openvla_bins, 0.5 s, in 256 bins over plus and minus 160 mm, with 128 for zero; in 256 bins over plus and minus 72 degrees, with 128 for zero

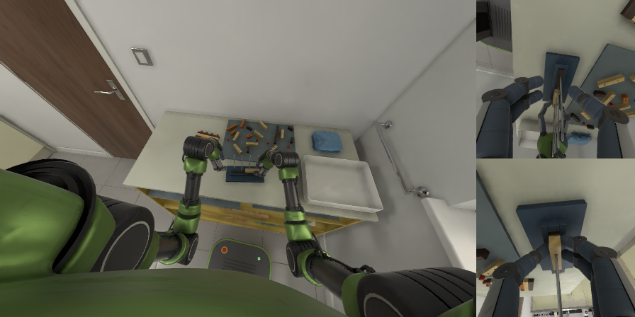R 100 63 848, -43 51 74, 0 82 -57, 12, tips 0 -15 145, 12 14 147, -12 14 146. L -76 20 754, 28 51 81, -3 -84 54, 35, tips 0 27 146, 12 -25 146, -12 -25 146. Base. Camera 800, 0 -54 -84

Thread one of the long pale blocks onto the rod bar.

128 128 128 128 128 128 34 128 122 129 128 134 129 128 134 129 128 128 128 128 128 128 72 128 128 128 128 128 128 128 128 128 128 128 128
